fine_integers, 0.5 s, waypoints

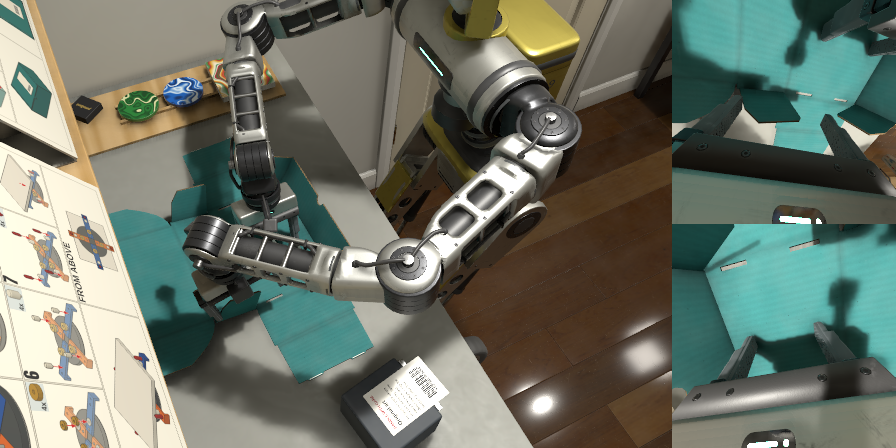R 422 20 16, -1 21 -98, 100 5 0, 80. L 511 131 71, -18 -1 -98, -98 -5 18, 110. Base. Camera 604 644 1037, -25 -50 -83, -90 43 2
42171,1968,1637,-20589,-21576,-2167,8017,51109,13119,7149,21709,-20709,-1888,11000,0,0,0

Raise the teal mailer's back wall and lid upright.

42189,1969,54,-20576,-21575,-2150,8022,44853,12784,9649,21594,-20607,-2118,11000,-18,4,2
